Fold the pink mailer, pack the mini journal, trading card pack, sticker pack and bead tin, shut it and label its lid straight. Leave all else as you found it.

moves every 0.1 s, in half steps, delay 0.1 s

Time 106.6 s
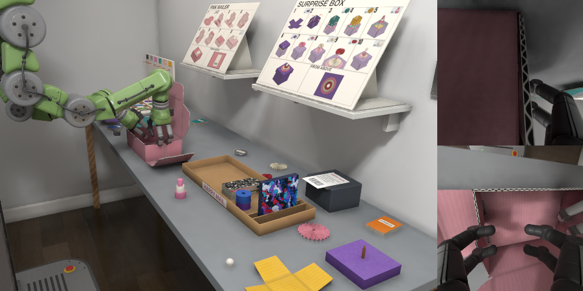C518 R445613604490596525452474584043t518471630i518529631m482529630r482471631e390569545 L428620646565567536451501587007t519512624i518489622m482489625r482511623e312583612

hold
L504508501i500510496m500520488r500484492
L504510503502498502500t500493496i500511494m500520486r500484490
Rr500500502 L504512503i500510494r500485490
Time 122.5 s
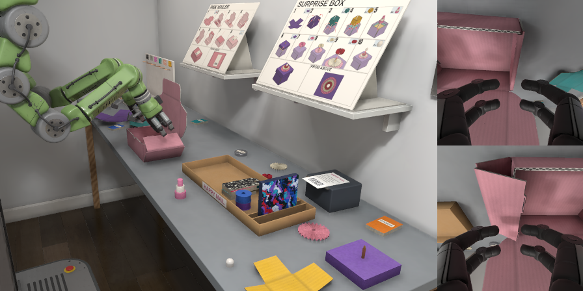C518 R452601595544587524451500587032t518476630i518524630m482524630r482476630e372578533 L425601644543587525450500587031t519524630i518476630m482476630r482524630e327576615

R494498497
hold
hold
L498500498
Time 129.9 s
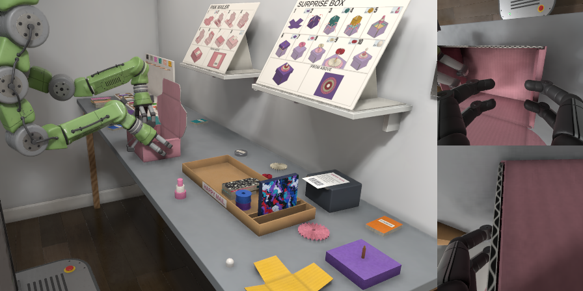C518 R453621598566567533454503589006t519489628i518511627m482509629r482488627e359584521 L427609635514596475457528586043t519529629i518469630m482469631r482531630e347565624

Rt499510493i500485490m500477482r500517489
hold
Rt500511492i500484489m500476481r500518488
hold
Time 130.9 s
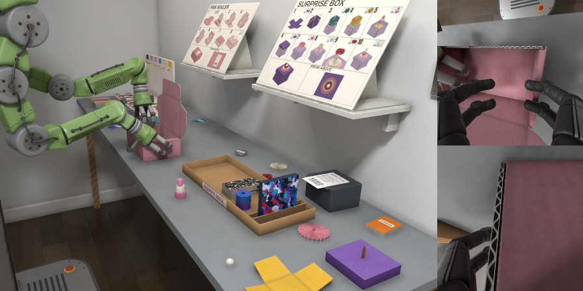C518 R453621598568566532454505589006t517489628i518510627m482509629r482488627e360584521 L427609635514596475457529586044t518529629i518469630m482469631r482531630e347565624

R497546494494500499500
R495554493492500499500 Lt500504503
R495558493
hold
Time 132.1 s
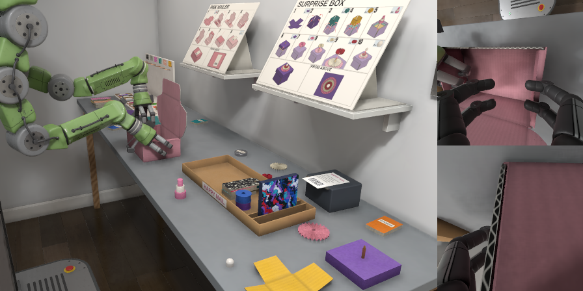C518 R453621598568567530453508588006t518489628i518510626m482508628r482486627e360585522 L427609635515596475457529586044t518530630i518469630m482469631r482531630e348565624

Rt500506497i500493496m500486492r500511495
Rr500511496
Rt500505498i500494497m500487493r500510496
Rt500504498i500495498m500490495r500508497
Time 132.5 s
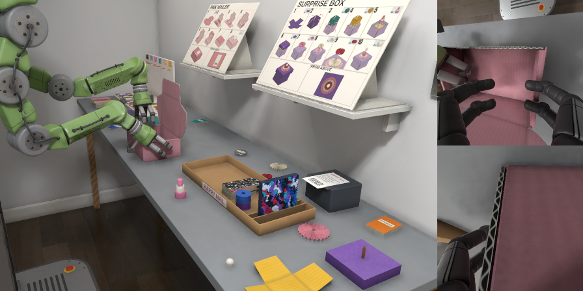C518 R453622598567568529453508588006t519488628i518510626m482508628r482486627e361585522 L426609635515596475457529586044t518529630i518469630m482469631r482531630e347565624

Rt500501499i500498499m500496498r500503499
R497548492497502494500t500501500i500499500m500499500r500501500
R497548492497502492500t500501500i500500499r500501500 Lt501504502
R499544492499502490500t500501500i500500499
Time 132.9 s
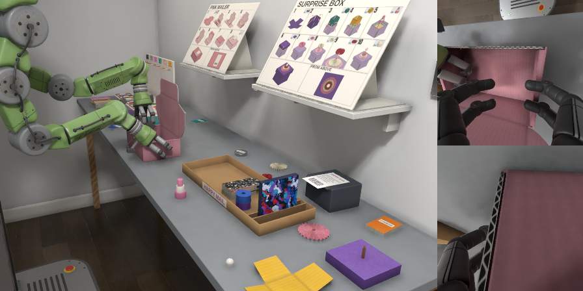C518 R453623598566570528453510588006t519487628i518510627m482507628r482485628e361585523 L426609635515596475457529586044t518529630i518469630m482469631r482531630e347565624

R499544492501502488500i500499500
Ri500499500
Lt500503503
Rt500502499r500503499
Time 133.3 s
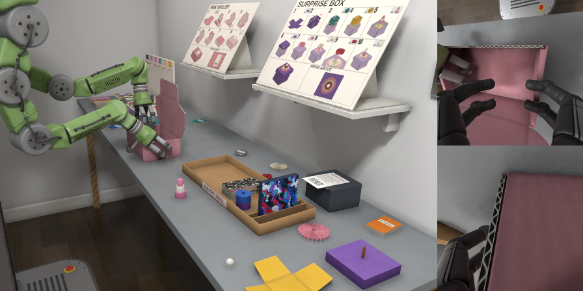C518 R452623598565571527452510587007t519487628i518510626m482507628r482484628e362585523 L427609635515596475457529586045t519530630i518469630m482469631r482531630e348565624

R501540492t500499499i500503500m500503500r500500499 Lt500502503
R503528494509504491500t500492500i500511502m500514501r500493500
R507514495515504492500t500486501i500517503m500521501r500486501
R509500495517504490500t500486502i500513503m500516501r500485502
R508490497515502490500t500493502i500507502m500508501r500493502 L498514496
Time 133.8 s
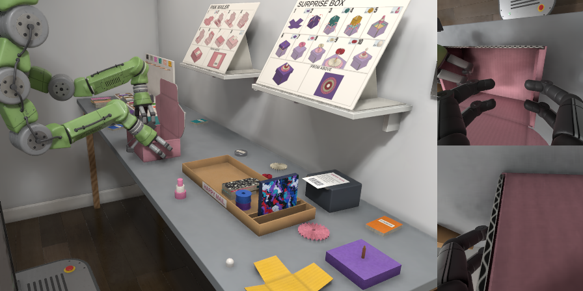C518 R452623598564572529453506588022t519480628i518518628m482518629r482479628e361585523 L427609635514596475457529586043t519529630i518469630m482469631r482531630e347565624

R506484497511500493500t500499502r500500502 L499492494
R504472498510500497500i500501501r500504501 L498470496499498494500
R496448497499500512500 L492464513524494479500
R485422494487500528500 L482472530552492465500t500500499
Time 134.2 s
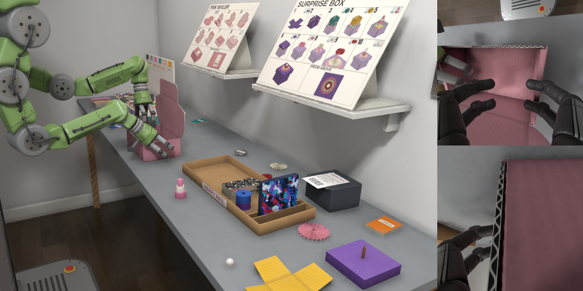C518 R454620597565569533454501589036t519473631i518525630m482526630r482472630e359585521 L427607634515596475457529585046t519532632i518469630m482469631r482531630e347564624

R481408492482500536500 L477480541565490458500t500499498
R481412494482500536500 L479484543563490458500
R488444497489500524500 L488490530543492473500
R496480500495500511500
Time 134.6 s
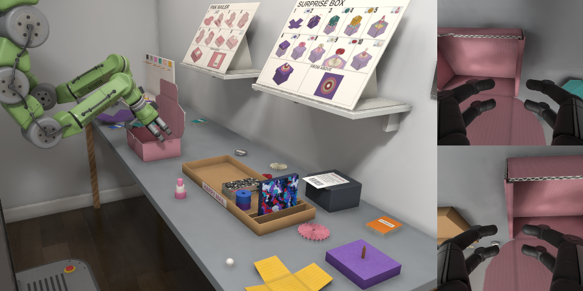C518 R450604595548584525454500589036t519474631i518526630m482526630r482474630e369580530 L424602643540590515455505589046t519531631i518469630m482469631r482531630e330574616

hold
R500500500
hold
hold
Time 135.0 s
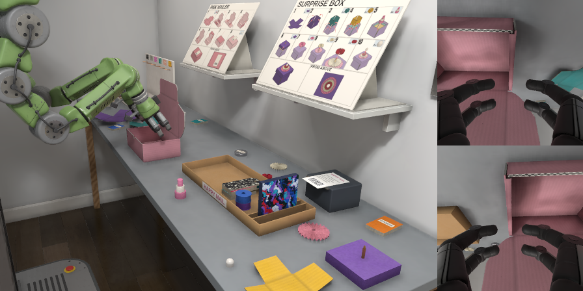C518 R450601596544587523454500589036t519474631i518526630m482526630r482474630e371579533 L424601645544587523454500589045t519531631i518469630m482469631r482531630e327576615

R496498499 L496500499
R494498499 L496500499
R496498499
hold
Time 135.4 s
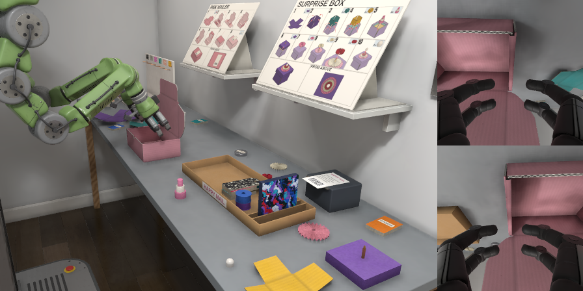C518 R449601595544587523454500589036t519474631i518526630m482526630r482474630e371579533 L423601645544587523454500589045t519531631i518469630m482469631r482531630e326576615

hold
R498500498
Lt500502503i500498503m500497503r500502503
Lt500512511i500488511m500488511r500512511
Lt500527516i500472516m500472516r500528516
Lt500536512i500465513m500465513r500535513
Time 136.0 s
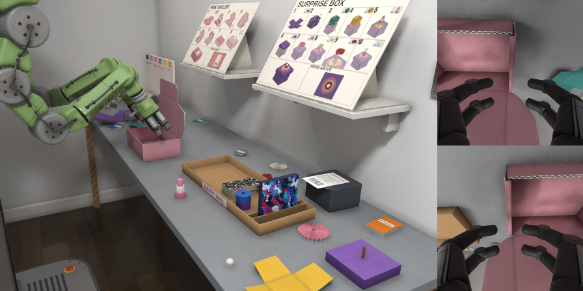C518 R449601595544587523454500589036t519474631i518526630m482526630r482474630e371579532 L423601645544587523454500589060t519538638i518462637m482462638r482538637e326576615

Lt500530505i500470506m500470505r500529506
Li500483501m500483500r500517501
Lt500507500
hold
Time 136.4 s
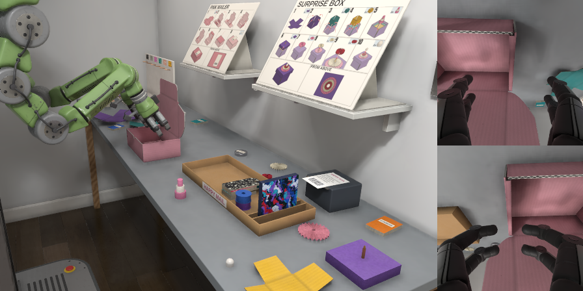C518 R449601595544587523454500589036t519474631i518526630m482526630r482474630e371579532 L423601645544587523454500589126t519573647i518427647m482427646r482573647e326576615

hold
Rt500498502i500503503m500503503r500497503
Rt500489510i500514512m500514512r500486512
Rt500471516i500531517m500531517r500469517
Rt500463514i500539513m500539513r500461513
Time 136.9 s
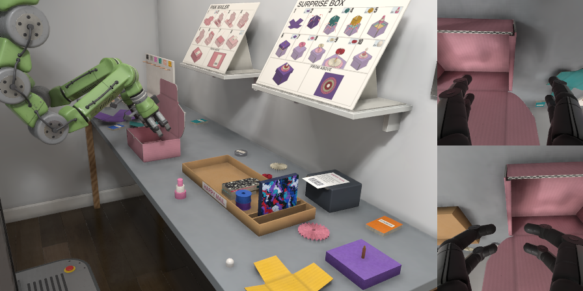C518 R449601595544587523454500589051t519467637i518534638m482534638r482466638e371579532 L423601645544587523454500589126t519574647i518426647m482426646r482574647e326576615

Rt500466506i500533505m500533505r500467505
Rt500479500i500520500m500520500r500480500
Ri500508499m500508499r500492499
hold
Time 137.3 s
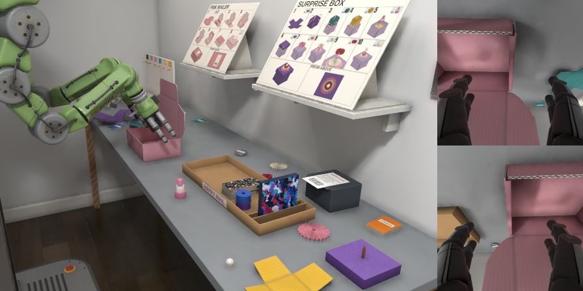C518 R449601595544587523454500589126t519427647i518574647m482574647r482426647e371579532 L423601645544587523454500589126t519574647i518426647m482426646r482574647e326576615

L498498498t499499500m500501501r500499500
R496484482500498500500t500508500i500494500m500494500r500506500 L489488473500510500500t499494500i500506500m500507501r500494500
R493458457500496500500t500512500i500489500m500489500r500512500 L476474432500526502500t500488500i500512500m500513501r500488500
R490440437500496500500t500511500i500489500m500489500 L466464401500538504500m500511499r500489499
R488434431500496500500t500508499i500490499m500489499r500510499 L463460392499542504500t500491499i500510499m500509499r500490499
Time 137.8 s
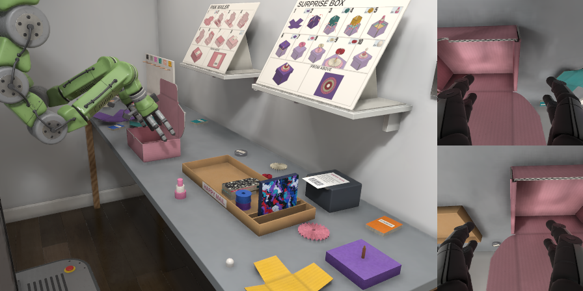C518 R449597591544587524453500588118t519434647i518568647m482568647r482432647e370578531 L422599639545587519461500592119t518568647i518432647m482433648r482568647e324575614

R488434431498496500500t500505499i500490499m500489499r500510499 L463460392498542502500t500494499i500510499m500510499r500489499
R490436433498496500500t500505500i500490500m500489500r500511500 L463462396498542502500t500495500i500511500m500512500r500488500
R494454452t500505500i500490500m500495500r500505500 L463464396498542500500t500494500i500505500m500505500r500494500
R497478478t500507500i500495500m500494500r500506500 L465462395498542498500t500493500i500505500m500505500r500495500
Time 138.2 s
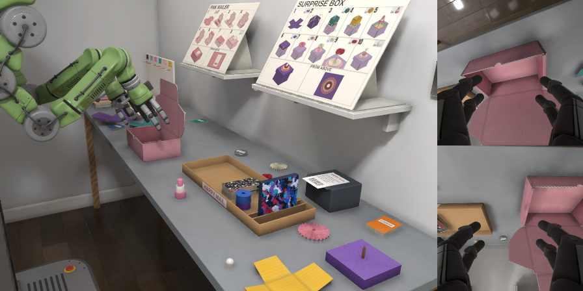C518 R447584577543587525450500587096t519443647i518555647m482554646r482446646e367574528 L414591616547588506490499599096t518558647i518446646m482446647r482554646e317573612

R499494494t500508500i500496500 L465462393498542498500i500501500m500501500r500499500e488494501
Rt500499500i500496500m500493500r500507500 L463462394500542496500t500500501i500508500m500509500r500491500e496496500
Rt500504501i500486500m500486500r500514500 L472472421500532496500t500501500i500502500m500502500r500499500
Rt500501500i500499500m500500501r500501500 L485486460t500499500r500499500
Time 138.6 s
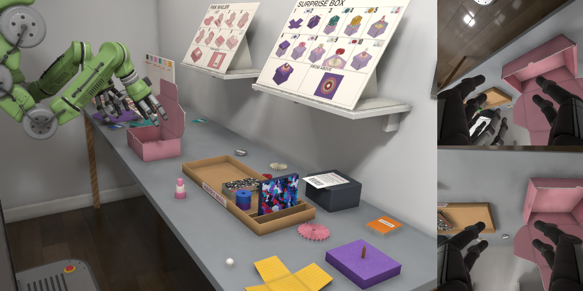C518 R446581574543587525450500587083t519450647i518549647m482548646r482451646e367573528 L407583594549587491519499598086t519552647i518450647m482451647r482549646e314572613

Rt500505500i500497500m500498500r500503500 Lt500492499i500508500m500507500r500494500
Rt500501499i500507500m500507500r500493500 Lt500496499i500499500m500498500r500502500
Lt500499500m500498500
Rr500496500
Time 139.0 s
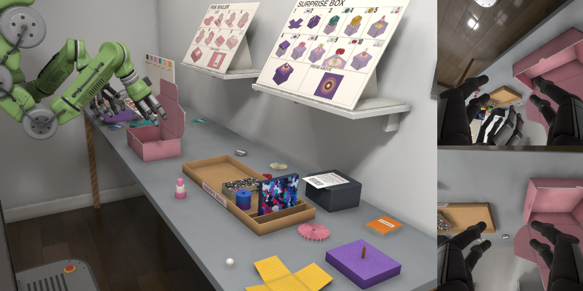C518 R446581574543587525450500587076t519452647i518544647m482544647r482456647e367573528 L406581589549587488526499597075t518547646i518456647m482456647r482544646e314571613

Lt500501500r500502500
R500500500 L500498500
hold
hold
hold
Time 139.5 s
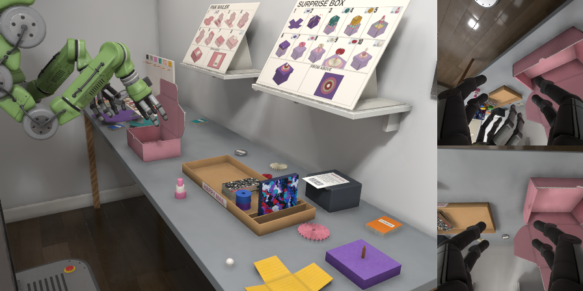C518 R447581574543587525450500587080t519452646i518548647m482548647r482452647e367573528 L406581589549587488526499597081t518549646i518451647m482452647r482549646e315571613

B501499499
B505495496
L500500500 B510489492
R504500498500498500500 B515483488
B520477485
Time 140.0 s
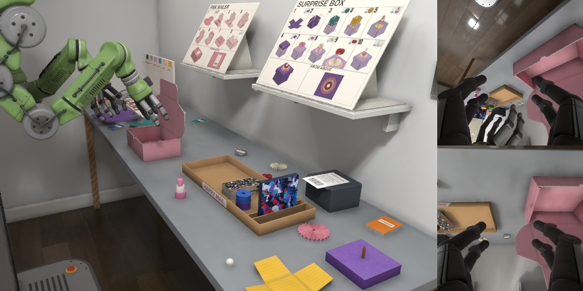C518 R448581573544587524451500587081t519452646i518548647m482548647r482452647e369573527 L408581588549586487527499596081t518549646i518451647m482452647r482549646e318571612

B525472481
B529467477
B532462474
B536458472
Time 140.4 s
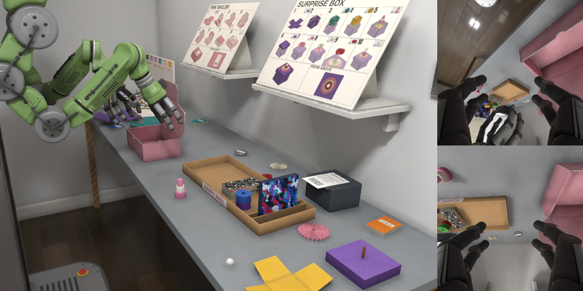C518 R464581561545587522455500589081t519452646i518548647m482548647r482452647e381573520 L424581578548586485532499595081t518549646i518451647m482452647r482549646e335571607

B539454469
B542452466
B544448464
B546446463
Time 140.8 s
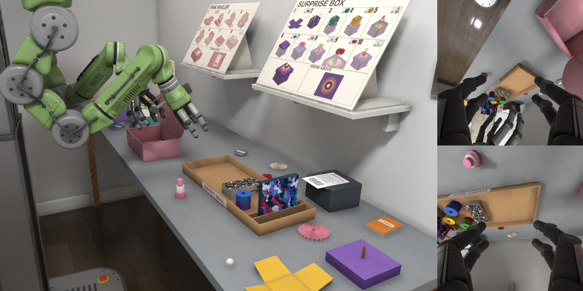C518 R486581540546587518463500593081t519452646i518548647m482548647r482452647e401573506 L448581561546586480540499592081t518549646i518451647m482452647r482549646e362571598

B547444462
B548443461
B549442460
B549443461
